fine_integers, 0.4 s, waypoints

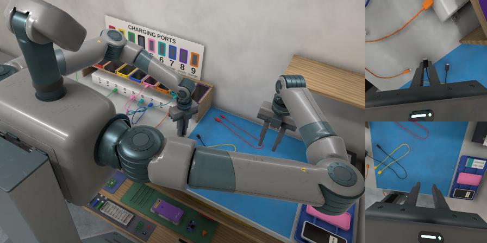R 499 -489 1097, 0 0 -100, -1 -100 0, 40. L 577 -109 887, 1 -1 -100, 87 -50 1, 15. Base. Camera -280 -501 1839, 66 31 -68, 47 -88 6
49927,-48931,109746,31395,-92,-34,3981,57655,-10908,88709,27096,15716,30,1483,0,0,0

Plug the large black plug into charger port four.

49927,-48934,109758,31381,-92,-25,3981,54196,2566,96420,27093,15888,-72,796,15,1,-2
